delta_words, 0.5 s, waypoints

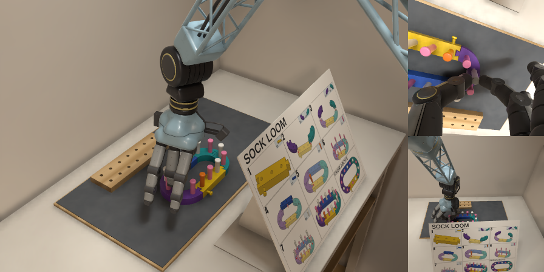R -40 740 851, -6 99 -9, -34 -11 -93, 9, tips 0 -18 175, 30 95 176, 0 14 177, -30 95 176. Base. Camera 823, 1 59 81, 100 -2 0

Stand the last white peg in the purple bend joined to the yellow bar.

R down 9 away 1 open 2t500499500i500500500m500501500r500500500
